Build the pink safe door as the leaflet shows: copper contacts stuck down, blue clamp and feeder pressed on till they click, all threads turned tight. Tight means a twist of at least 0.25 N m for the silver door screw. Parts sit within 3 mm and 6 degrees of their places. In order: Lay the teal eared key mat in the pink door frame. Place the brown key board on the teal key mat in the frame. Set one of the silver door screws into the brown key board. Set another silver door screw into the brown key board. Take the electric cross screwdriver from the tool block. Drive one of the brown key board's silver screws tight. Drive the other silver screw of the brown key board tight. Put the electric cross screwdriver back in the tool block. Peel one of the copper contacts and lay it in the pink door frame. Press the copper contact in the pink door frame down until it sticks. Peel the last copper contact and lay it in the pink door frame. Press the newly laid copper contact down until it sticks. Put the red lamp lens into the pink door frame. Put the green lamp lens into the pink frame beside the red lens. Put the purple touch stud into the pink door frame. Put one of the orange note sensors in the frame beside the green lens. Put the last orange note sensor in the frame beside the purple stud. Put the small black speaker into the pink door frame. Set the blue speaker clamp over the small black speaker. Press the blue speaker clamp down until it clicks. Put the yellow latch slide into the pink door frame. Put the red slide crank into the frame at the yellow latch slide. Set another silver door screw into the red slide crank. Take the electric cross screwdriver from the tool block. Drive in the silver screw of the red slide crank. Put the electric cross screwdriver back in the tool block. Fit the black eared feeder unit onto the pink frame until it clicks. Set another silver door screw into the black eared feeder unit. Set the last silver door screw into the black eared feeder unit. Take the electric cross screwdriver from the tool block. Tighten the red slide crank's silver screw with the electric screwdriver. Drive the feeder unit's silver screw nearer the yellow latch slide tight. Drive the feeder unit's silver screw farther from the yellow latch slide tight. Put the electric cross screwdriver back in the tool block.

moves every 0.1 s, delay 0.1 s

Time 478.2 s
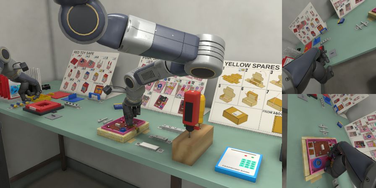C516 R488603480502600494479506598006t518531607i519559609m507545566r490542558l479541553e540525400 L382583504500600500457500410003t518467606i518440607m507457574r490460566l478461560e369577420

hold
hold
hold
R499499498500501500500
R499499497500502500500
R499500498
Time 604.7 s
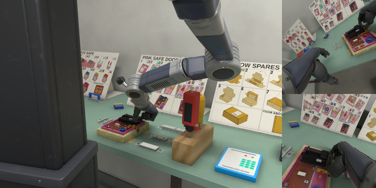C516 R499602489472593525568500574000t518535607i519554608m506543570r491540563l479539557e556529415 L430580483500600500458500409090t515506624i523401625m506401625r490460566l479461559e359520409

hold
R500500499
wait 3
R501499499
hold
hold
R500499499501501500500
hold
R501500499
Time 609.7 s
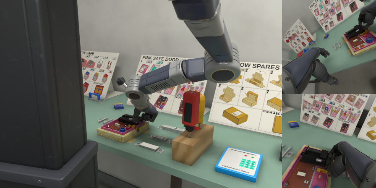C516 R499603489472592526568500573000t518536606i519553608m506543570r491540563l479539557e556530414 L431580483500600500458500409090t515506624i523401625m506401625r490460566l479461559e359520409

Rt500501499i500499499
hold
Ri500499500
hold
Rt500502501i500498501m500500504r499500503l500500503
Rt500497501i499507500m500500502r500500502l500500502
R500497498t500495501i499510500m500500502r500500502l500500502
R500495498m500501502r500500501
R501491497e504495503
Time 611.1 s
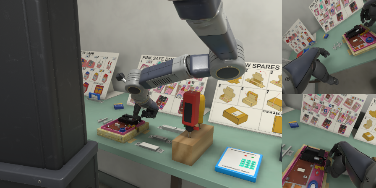C516 R500597482477595521567500574005t518533607i518562608m506543574r490540566l479539559e559528414 L431580483500600500458500409090t515506624i523401625m506401625r490460566l479461559e359520409

R500501482495499495500
R501500490497499497500
R501500495
hold
hold
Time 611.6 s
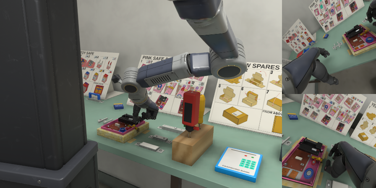C516 R500598477481597516566501575005t518533607i518562608m506543574r490540566l479539559e560527414 L431580483500600500458500409090t515506624i523401625m506401625r490460566l479461559e359520409

hold
Rt512505502i498510506m499500506r500500502
Rt534521499i499535511m498511531r499500517l500499506
Rt544538489i500563500m496553550r496527548l496507529
Rt534550475i506562487m498597528r493579545l487541544
Rt507551468i508540483m500595493r494597514l479577521
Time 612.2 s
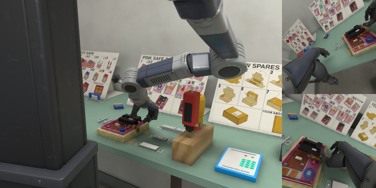C516 R500598477481597516566501575032t568577592i520631608m503618625r485592621l468561602e560527414 L431580483500600500458500409090t515506624i523401625m506401625r490460566l479461559e359520409

Rt489537475i508516489m502556476r496574483l483571497
Rt492516488i505507494m501511492r500523488l495536487
Rt496501501i499493507m500492506r500503497l501511492
Rt499485510i491463524m499454520r501475514l502497503
Rt490471514i490430527m500413500r504433510l507461513
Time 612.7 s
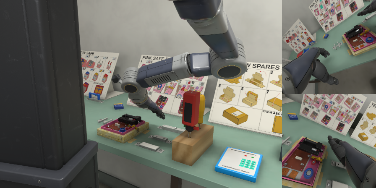C516 R500598477481597516566501575017t558598579i522628612m504632618r483631609l460617591e560527414 L431580483500600500458500409090t515506624i523401625m506401625r490460566l479461559e359520409

Rt478460508i495423514m502411463r506410476l515427495
Rt468459496i500449501m503448452r506433452l515432466
Rm502485467r503473455l504465459
Rt488485495l505492476
Rt496496498i500496499m500499496r500500493l504500492
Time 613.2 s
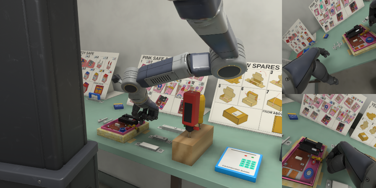C516 R500598477481597516566501575000t524548582i517553626m506544576r490540568l477539563e560527414 L431580483500600500458500409090t515506624i523401625m506401625r490460566l479461559e359520409

R500500498t497496499i500495499l502500496
R498502497500500499500t497497499
R497505496t498498499i500498500r500500499
R496507496t499499499i500499500
R497508496
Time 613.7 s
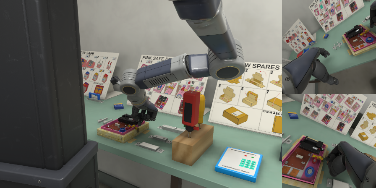C516 R499600475482597516566500575000t521545580i517548625m506544574r490540566l478539560e558528414 L431580483500600500458500409090t515506624i523401625m506401625r490460566l479461559e359520409

R498508497
R500507498
R500504499
R500502499
hold
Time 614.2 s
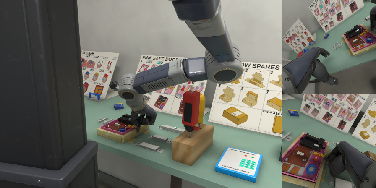C516 R498603475482597516566500575000t521544580i517547624m506544574r490540566l478539560e557530414 L431580483500600500458500409090t515506624i523401625m506401625r490460566l479461559e359520409

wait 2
R501500500500499500500
R502501502
R502501503
R501501504i500502501e499497504
R500501503i500501500
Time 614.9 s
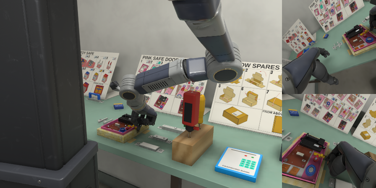C516 R498604476482597516565500576000t521544580i517547624m506544574r490540566l478539560e556529415 L431580483500600500458500409090t515506624i523401625m506401625r490460566l479461559e359520409

R499500502
R499499501
R499499500
R499500500i499503501
R499500500
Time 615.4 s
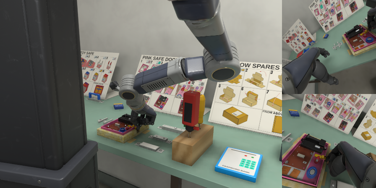C516 R498604478482597516565500576000t521544580i517548624m506544574r490540566l478539560e555529416 L431580483500600500458500409090t515506624i523401625m506401625r490460566l479461559e359520409

R499499500
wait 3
Ri500501501
hold
Ri500499499
Ri500498499
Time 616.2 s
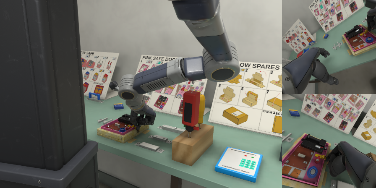C516 R498604478482597516566500576000t521544580i517548624m506544574r490540566l478539560e555529416 L431580483500600500458500409090t515506624i523401625m506401625r490460566l479461559e359520409

R499500500
hold
hold
R498499500
R497499500
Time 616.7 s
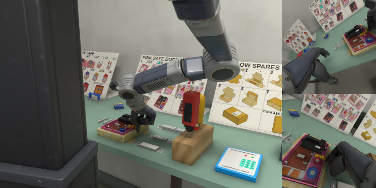C516 R498604478482597516566500575000t521544580i518546624m506544574r490540566l478539560e555529416 L431580483500600500458500409090t515506624i523401625m506401625r490460566l479461559e359520409

Ri500502500
hold
hold
R499499499i500502501
R501498498
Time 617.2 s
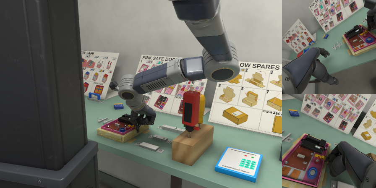C516 R498604478482597516566500575000t521544580i518547624m506544574r490540566l478539560e555529416 L431580483500600500458500409090t515506624i523401625m506401625r490460566l479461559e359520409

R503493497i499503501
R505486497
R507478499i500501500e511490502
R509474500i500499500e512488503
R508479500
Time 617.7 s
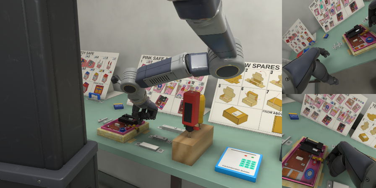C516 R501594478482597516565500576000t521544580i517548625m506544574r490540566l478539560e560526415 L430580483500600500458500409090t515506624i523401625m506401625r490460566l479461559e359520409

R505487500
R502493500
R501497499
hold
hold
hold
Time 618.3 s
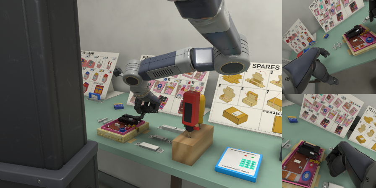C516 R502592478482597516565500576000t521544580i517548625m506544574r490540566l478539560e562524415 L431580483500600500458500409090t515506624i523401625m506401625r490460566l479461559e359520409

Rt500500508i499508502
Rt498492529i497527504
Rt496467543i498545502
Rt495449533i499546497
Rt497455514i501531495l501500500
Rt499473499
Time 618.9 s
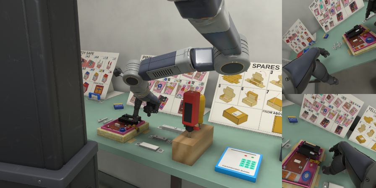C516 R502592478482597516565500576059t516498626i515600625m506544574r490540566l478539560e562525415 L431580483500600500458500409090t515506624i523401625m506401625r490460566l479461559e359520409

hold
hold
R512500500499504498500t500507501i500496501
R526500501498508496500t499511501i499489502
R537499501496512495500t499513500i499489501e508495498
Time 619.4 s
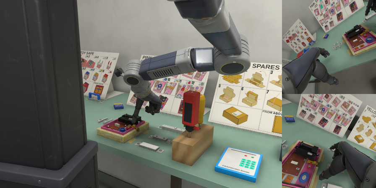C516 R509592478487598515571499570058t515497625i515597626m506544574r490540566l479539560e563525414 L430580483500600500458500409090t515506624i523401625m506401625r490460566l479461559e359520409

R544499501495514494500t500510497i500487496e508493499
R547500501495515493500t500510491i500489491e507495498
R547501501495516492500t501512484i501487483e505496498
R545503502495516493500t500510486i501490487e502498500
R541506502495515493500t501511491i502490492e500499502
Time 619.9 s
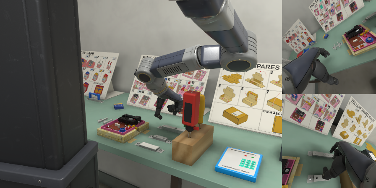C516 R532593479501600508587495549031t516514610i516578610m506544574r490540566l479539560e566522413 L431580483500600500458500409090t515506624i523401625m506401625r490460566l479461559e359520409

R529509500496511495500t501511496i501490498e497501503
R515509499498506497500t501511499i501489500
R505506499t501509500i501490500
R501502499i501495500
R500500499500500500500i501496500
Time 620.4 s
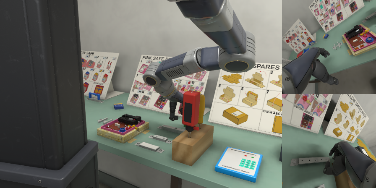C516 R541596479507600503591493540009t517529607i518563608m506544574r490540566l479539560e565523414 L431580483500600500458500409090t515506624i523401625m506401625r490460566l479461559e359520409

Rt499495499i500498499m500500499
R500499499t499496499i500497499m500500498r500500498l500500498
Rt500502500i500499500m500500501r500501500l500501500
Rt501504500m500500501r500500501l500500501
Rt501504500i500501500r500500501l500500501
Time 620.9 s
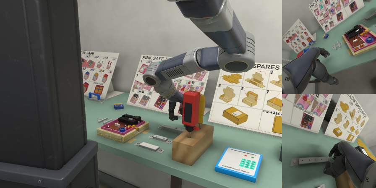C516 R540596479507600503592493540007t517530606i518561608m506544574r490540566l478539560e565523414 L431580483500600500458500409090t515506624i523401625m506401625r490460566l479461559e359520409

Rt500501499i500499499
Rm500500498r500500498l501500498
Ri500499500m500500499r500500499l501500500
Rt500501500i500499500m500500499r500500499l500500499
Rm500500499r500500499l500500499
Rt500502501i500501501m500500501r500500501l500500501
Rm500500502
Ri500501500
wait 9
R497507507
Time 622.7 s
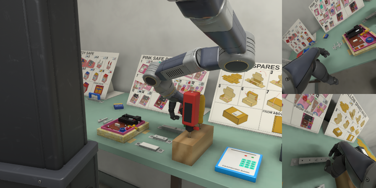C516 R540596479507600503591493540005t517533607i518562608m506544574r490540566l479539560e565523414 L431580483500600500458500409090t515506624i523401625m506401625r490460566l479461559e359520409

R494515514500501500500
R493519514
R494519511
R497517506500500500500
R500512501
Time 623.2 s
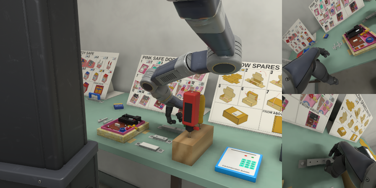C516 R537606486507600502592493539005t517533607i518562608m506544574r490540566l479539560e556526418 L430580483500600500458500409090t515506624i523401625m506401625r490460566l479461559e359520409

R501507499
R500504499
R500502499
hold
hold
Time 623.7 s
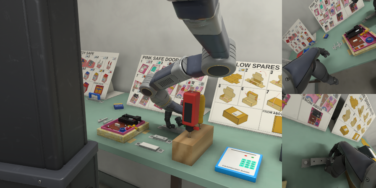C516 R538608486507600502592493539005t517533607i518562608m506544574r490540566l479539560e555527418 L431580483500600500458500409090t515506624i523401625m506401625r490460566l479461559e359520409

R500500499
R500502499
R500503498500500501500
R501503498
R501502499
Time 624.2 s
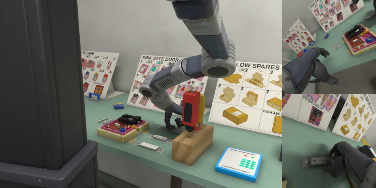C516 R537610486506600502592493539004t517533606i518562608m506544574r490540566l479539560e554527418 L430580483500600500458500409090t515506624i523401625m506401625r490460566l479461559e359520409

Rt500499500
hold
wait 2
Rt500504501i500495500
hold
Ri500495500
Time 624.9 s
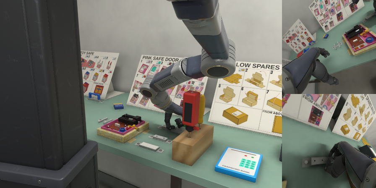C516 R537610486506600502592494539002t517534606i518559608m506544574r490540566l479539560e554527418 L430580483500600500458500409090t515506624i523401625m506401625r490460566l479461559e359520409

R501501499t501497500i501495500
Ri501495500
Ri500498500
Rt500501500m500500499r500500499l500500499
Ri500501500m500500498r500500498l500500498
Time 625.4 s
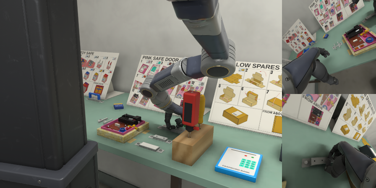C516 R538610486506600502592493539000t518533605i519553607m506544574r490540566l479539560e554527418 L431580483500600500458500409090t515506624i523401625m506401625r490460566l479461559e359520409

Rm500500497
Rr500501498l501501498
hold
hold
L500499499
L498499500
